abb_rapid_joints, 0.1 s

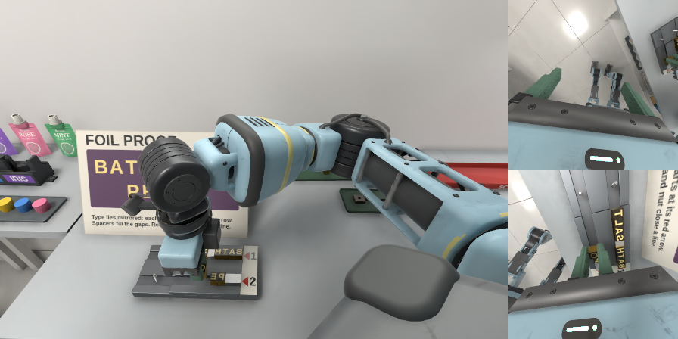R joints 112 35 -79 119 86 -98 34, 432 -122 867, 0 1 -100, 74 -67 -1, 16. L joints 156 48 -85 115 125 -107 74, 380 209 1106, -1 0 -100, 0 -100 0, 110. Torso joints 339. Base. Head -40 38. Camera 202 -56 1253, 60 -51 -61, -64 -76 0
T_ROB_R: MoveAbsJ [112.3,35.4,-78.5,118.6,86.4,-98.3,34.0], vmax, fine, tool0;
T_ROB_R: g_MoveTo 15.7;
T_ROB_L: MoveAbsJ [156.1,48.1,-85.0,115.4,125.4,-106.5,73.7], vmax, fine, tool0;
T_ROB_L: g_MoveTo 110.0;
Set_torso [339.2];
Set_base [0.0,0.0,0.0];
Set_head [-40.2,37.8];

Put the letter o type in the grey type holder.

T_ROB_R: MoveAbsJ [111.9,35.6,-78.8,118.8,85.9,-98.0,34.0], vmax, fine, tool0;
T_ROB_R: g_MoveTo 0.0;
Set_base [-0.3,0.0,0.0];
Set_head [-40.1,37.8];
